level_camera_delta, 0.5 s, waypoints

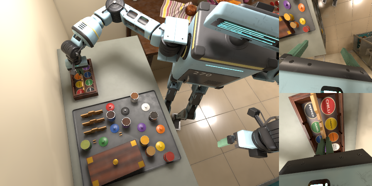R -288 861 556, -1 100 0, -96 0 -29, 5. L 399 589 94, -1 100 0, 99 1 -15, 110. Base. Camera 946, 7 89 45, 100 -8 0

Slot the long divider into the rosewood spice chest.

R500506499500500500495 L500500500 B500500500
